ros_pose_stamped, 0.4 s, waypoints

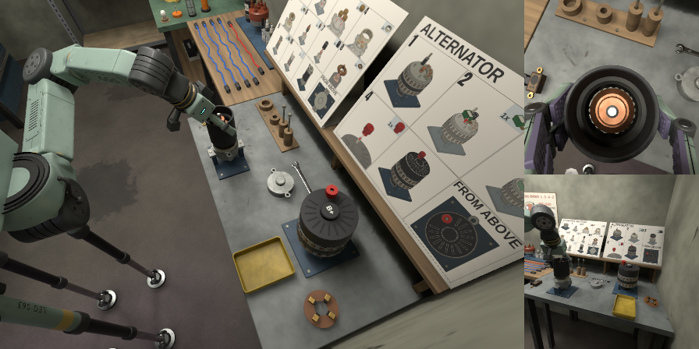R 629 147 163, 47 18 -87, 34 -94 -1, 78. Base. Camera 562 -398 679, 17 54 -82, 93 -35 -4
pose: {position: {x: 0.6286, y: 0.1473, z: 0.1632}, orientation: {x: -0.952, y: -0.166, z: -0.254, w: 0.048}}
gripper: {position: 0.0776}
base: {forward: 0.0000, left: 0.0000, turn_left: 0.000}

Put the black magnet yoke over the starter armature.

pose: {position: {x: 0.6277, y: 0.1469, z: 0.1538}, orientation: {x: -0.952, y: -0.166, z: -0.254, w: 0.047}}
gripper: {position: 0.0632}
base: {forward: -0.0001, left: 0.0000, turn_left: 0.000}
